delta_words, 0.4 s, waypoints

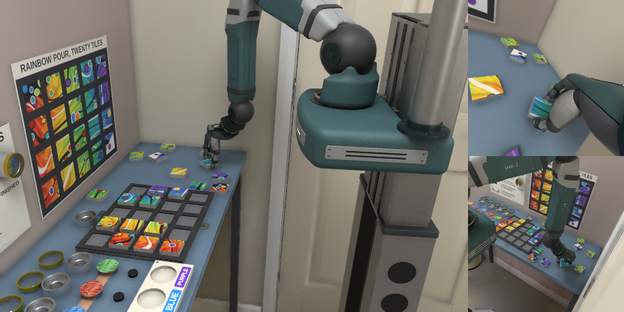R -68 575 1225, -17 98 -8, -43 0 90, 25, tips 15 19 124, 15 75 125, 6 44 65. Base. Camera 593, 1 41 91, 100 -2 0

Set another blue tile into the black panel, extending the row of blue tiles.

R up 22 near 2 tipnear 2 cw 5 tipleft 4 close 15t501510498i501490498m500500499 B500500500
